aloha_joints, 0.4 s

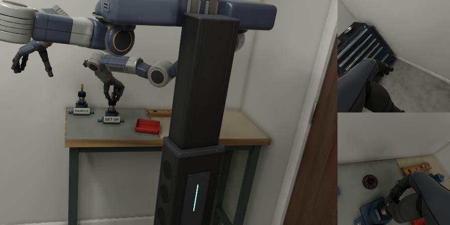R joints -37 57 -8 27 -29 -95 107, 567 37 102, 1 0 -100, 41 -91 1, 0, tips 27 46 118, 22 54 123, 7 62 124, -10 43 56, -22 42 51. L joints 103 99 -88 131 62 -72 87, 362 399 313, 11 -9 -99, -65 -76 0, 96, tips 15 12 123, 21 -106 124, 4 -106 125, -13 -107 122, -28 -104 102. Torso joints 698. Base. Camera -957 567 704, 81 -45 -37, -44 -89 11
[1.806, 1.726, -1.542, 2.281, 1.074, -1.249, 1.512, 1.00, 0.015, 0.012, 0.123, 0.021, -0.106, 0.124, 0.004, -0.106, 0.125, -0.013, -0.107, 0.122, -0.028, -0.104, 0.102, -0.651, 1.003, -0.137, 0.474, -0.510, -1.658, 1.867, 0.00, 0.027, 0.046, 0.118, 0.022, 0.054, 0.123, 0.007, 0.062, 0.124, -0.010, 0.043, 0.056, -0.022, 0.042, 0.051, 0.698, 0.000, 0.000, 0.000]

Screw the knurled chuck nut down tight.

[1.812, 1.723, -1.544, 2.280, 1.074, -1.244, 1.507, 1.00, 0.015, 0.012, 0.123, 0.021, -0.106, 0.124, 0.004, -0.106, 0.125, -0.013, -0.107, 0.122, -0.028, -0.104, 0.102, -0.653, 1.006, -0.139, 0.469, -0.509, -1.660, 1.868, 0.00, 0.019, 0.060, 0.112, 0.020, 0.041, 0.119, 0.005, 0.042, 0.117, -0.010, 0.043, 0.056, -0.021, 0.042, 0.051, 0.698, 0.000, 0.000, 0.000]
